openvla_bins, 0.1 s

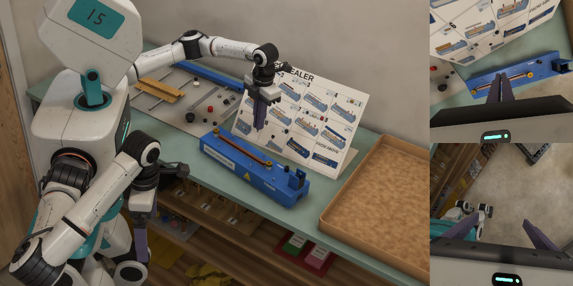R -157 211 1291, -3 78 63, -5 63 -78, 128. L 142 -60 1807, -3 78 63, 58 53 -62, 5. Base. Camera 1250, 3 -77 -63

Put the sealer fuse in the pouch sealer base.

128 128 128 128 128 128 255 128 128 128 128 128 128 0 128 128 120
